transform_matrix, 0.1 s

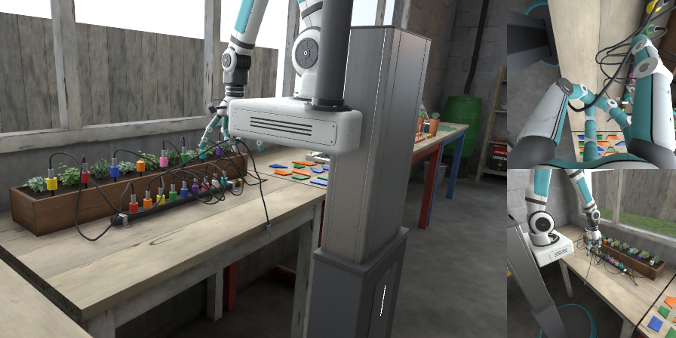R 370 -44 228, 1 1 -100, 60 -80 0, 0, tips 0 -5 133, 89 -29 145, 6 5 134, -7 5 134, -89 -29 145. Base. Camera -383 826 455, 59 -77 -25, -78 -62 5
matrix: 0.799 0.601 0.006 0.370 0.601 -0.799 0.007 -0.044 0.009 -0.002 -1.000 0.228; gripper: 0.000; thumb: 0.000 -0.005 0.133; index: 0.089 -0.029 0.145; middle: 0.006 0.005 0.134; ring: -0.007 0.005 0.134; little: -0.089 -0.029 0.145
base: 0.000 0.000 0.000

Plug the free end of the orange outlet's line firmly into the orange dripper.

matrix: 0.783 0.622 0.001 0.375 0.622 -0.783 0.004 -0.069 0.003 -0.003 -1.000 0.242; thumb: 0.000 0.000 0.129; middle: 0.000 0.000 0.129; ring: -0.001 0.000 0.129; little: -0.089 -0.029 0.146
